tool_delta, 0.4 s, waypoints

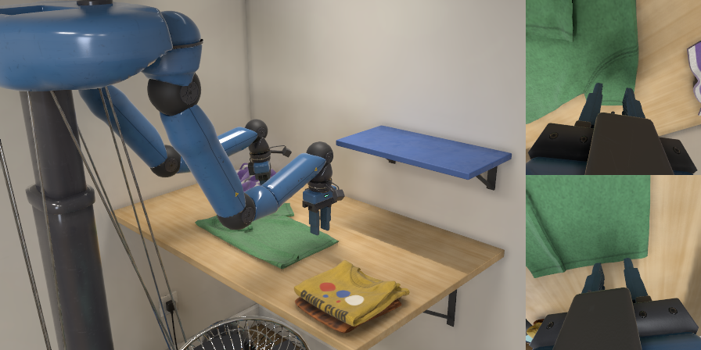R 138 750 1588, 0 100 0, 75 0 67, 33. L -14 750 1866, 12 99 2, 4 -3 100, 34. Base. Camera 815, -1 34 94, 100 4 0

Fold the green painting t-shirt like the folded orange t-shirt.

R502553531507500500500 L453536539509494490500 B500500500
